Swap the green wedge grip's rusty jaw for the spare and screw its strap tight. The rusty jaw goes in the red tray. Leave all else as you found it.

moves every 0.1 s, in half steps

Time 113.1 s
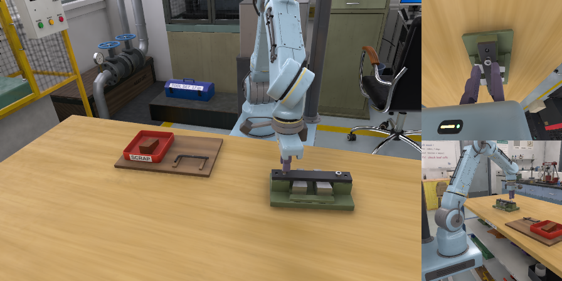C532 R536617401499600500492500600020e541531475

R492514500500402500500
R494514500500408500500
R494516498500418500500
R496514496500434500500
R500508496500462500500
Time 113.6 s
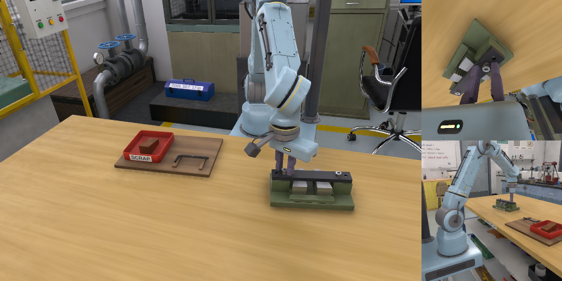C532 R535621400499600500429499570020e535532473

R504504498500496500480
R504502500500544500500
R504500500500584500500e528498499
R504500502500602500500
R504500502500610500500
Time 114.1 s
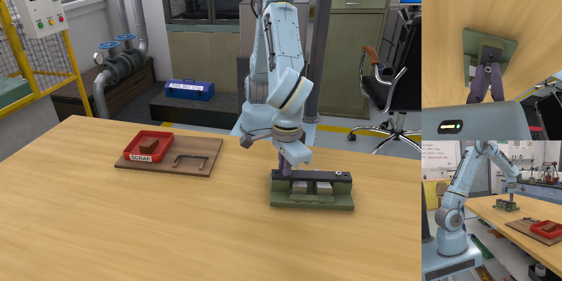C532 R536621400499600500479500598012e539532472

R504500500500610500500
R504500500500608500500
R504500498500610502500
R504500498500610502500
R502500496500610500500e534506496
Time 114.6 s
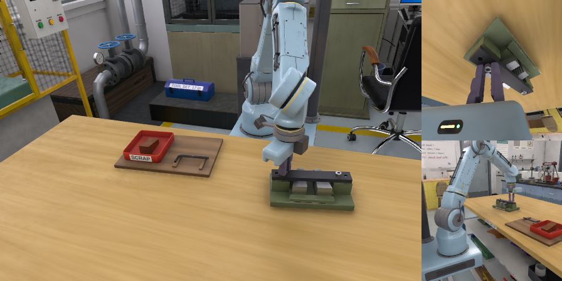C532 R537621400500600500574500568012e546533472

R502500496500612500500
R500500494500610502500
R500500494500612502500
R498500494500614500500
R498500494500614500500
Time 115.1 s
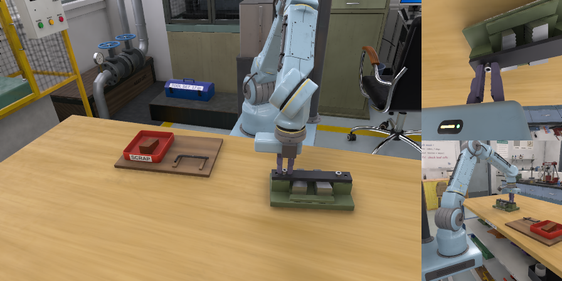C532 R538622399500600500598500478012e554535470

R496500494500614502500e541514488
R496500496500616500500
R494500496500616500500
R494500496500614500500e543522488
R494500498500614500500
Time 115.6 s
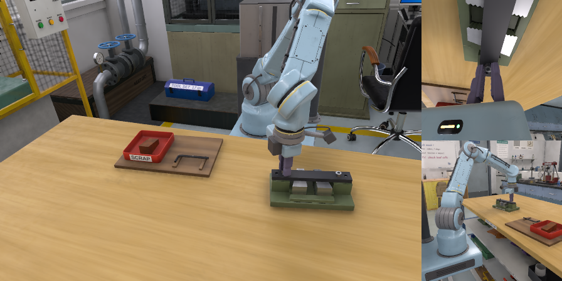C532 R537622398499600500515500401012e566539467

R494500500500614500500
R494500500500614500500
R494500502500614500500e549534484
R494500502500616500500
R496500502500614500500
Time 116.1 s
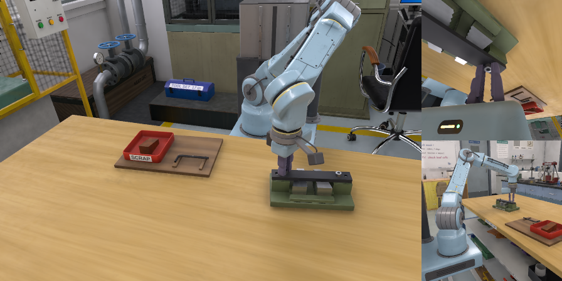C532 R535622398499600500419499441012e578547464

R496500504500616500500
R496500504500616500500
R498500502498592500500
R498500500498548500500
hold
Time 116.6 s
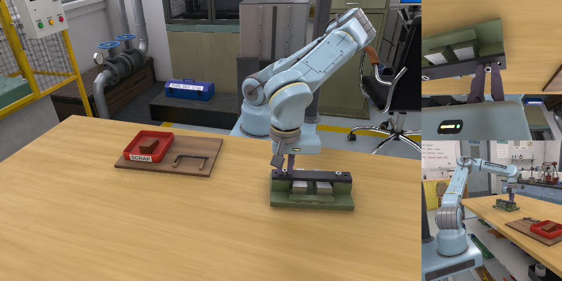C532 R535622399499600500401499514012e588557460

hold
R496500496500450500510
R494500492500400500508
R498500492500380500500e451454516
R504500492500380500500e453460516
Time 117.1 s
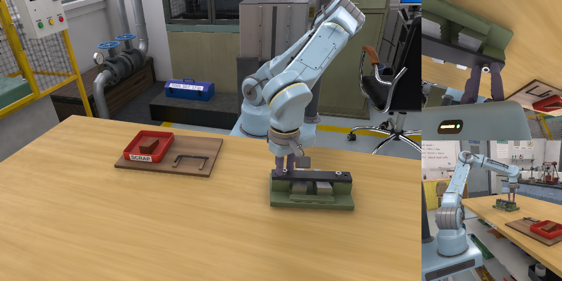C532 R534622398499600500416499446020e581550462

R508500494500382500500e451460514
R506500496500384500500e453464514
R508500498500382500500
R508500498500382500500
R510498499500384500500
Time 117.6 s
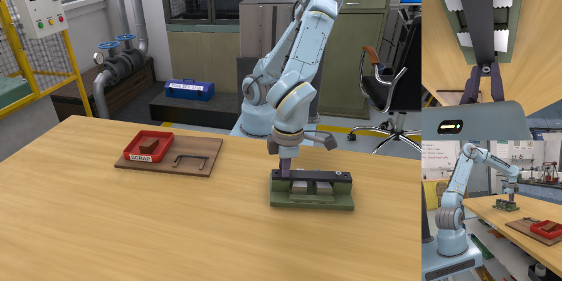C532 R536622397499600500512500401020e568541466

R510500501502384500500
R508500506502382500500
R506500508500382500500e467484512
R504500508500380500500
R504500508500382500500
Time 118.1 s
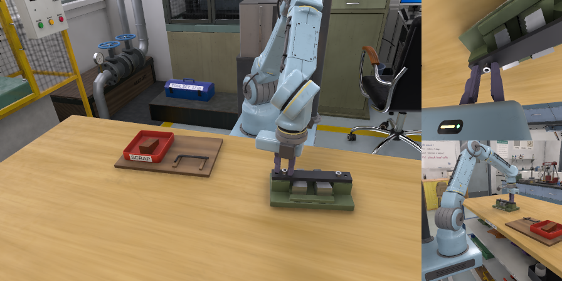C532 R538622398499600500591501458020e557536469

R500498508500386500500
R501500510500388500500
R498500508500388500500
R496500508500388500500
R494500506500390500500e476494507
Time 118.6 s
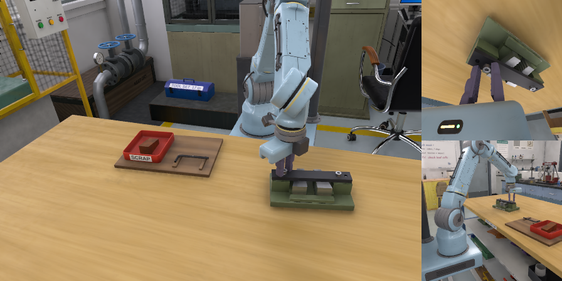C532 R538622400499600500574501568020e547533472

R492500504500392500500
R492500504500392500500
R492500502500394500500
R492500500500394500500
R492500498500394498500
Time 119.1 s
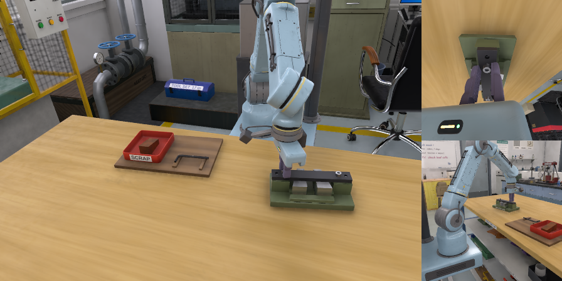C532 R536622401499600500480500598020e540532473

R492498498500408498500
R498500496500446500500
R502500496500496500480
R506500498500554500500
R506500500500592500500e530500498
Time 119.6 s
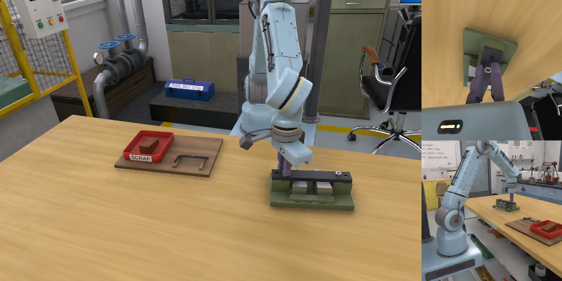C532 R536622400499600500475500597012e537532472

R506500500500606500500
R506500500500606500500
R506500498500608500500
R506500496500606500500
R506500496500608500500
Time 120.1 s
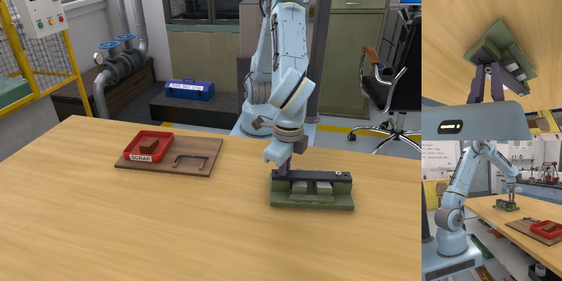C532 R537622400499600500569501573012e545533472

R504500494500610500500e536506492
R502502494500612500500
R502502492500612500500
R500502492500614500500
R498502492500614500500
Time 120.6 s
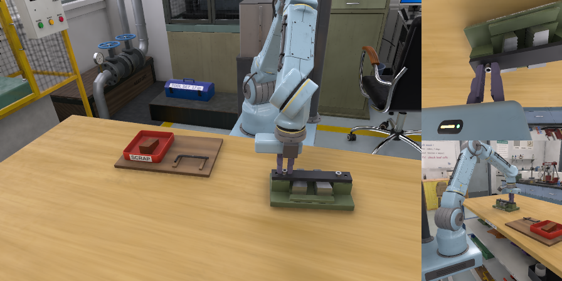C532 R538622399499600500597501474012e554534470

R496502492500618500500e539516488
R494502492500618500500e543518488
R494502494500618500500
R492502496500618500500
R492502496500618500500
